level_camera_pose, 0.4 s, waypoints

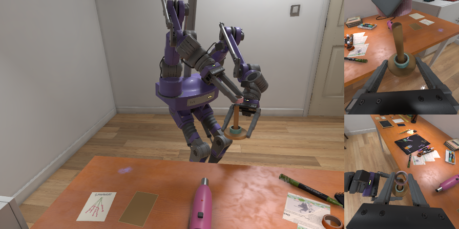R 194 251 679, 59 62 -51, -65 0 -76, 36. L 198 380 680, -51 51 -70, -81 0 59, 79. Camera 464, -3 40 91, 100 7 0
R549563420559562449435500424036 L549595420449551430419500559079

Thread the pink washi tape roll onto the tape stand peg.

R549573420559563450435501424029 L549595420450550430419500559069
